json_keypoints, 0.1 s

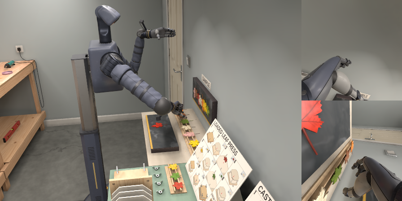R 515 -5 76, 80 -3 -59, 4 100 1, 43, tips 15 7 125, 15 86 126, 6 44 74, -9 40 66, -22 39 59. L 463 224 578, 28 -94 -21, -93 -20 -32, 96, tips 15 12 123, 21 -106 124, 4 -106 125, -13 -107 122, -28 -104 102. Camera 45 -1626 857, 14 92 -37, 98 -17 -5
{"right": {"points": [419.0, -2.0, 147.1, 514.3, -36.6, 75.5, 516.6, 26.4, 76.0], "thumb": [15.1, 7.0, 124.7], "index": [14.8, 86.2, 125.5], "middle": [6.1, 43.8, 74.3], "ring": [-9.5, 40.0, 65.6], "little": [-21.6, 38.8, 59.3]}, "left": {"points": [430.0, 336.8, 603.7, 409.7, 212.5, 560.2, 517.2, 236.2, 596.8], "thumb": [15.0, 12.0, 123.1], "index": [21.1, -105.6, 124.2], "middle": [4.0, -106.2, 125.3], "ring": [-12.6, -106.9, 121.5], "little": [-28.1, -104.4, 102.2]}}

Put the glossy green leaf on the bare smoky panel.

{"right": {"points": [426.0, -1.8, 145.0, 523.0, -35.7, 75.6, 525.1, 26.8, 76.2], "thumb": [15.1, 7.1, 124.7], "index": [14.8, 86.9, 125.5], "middle": [6.1, 43.8, 74.4], "ring": [-9.5, 40.0, 65.3], "little": [-21.4, 38.8, 59.3]}, "left": {"points": [429.7, 336.7, 603.9, 409.4, 212.4, 560.3, 516.8, 236.1, 597.0]}}
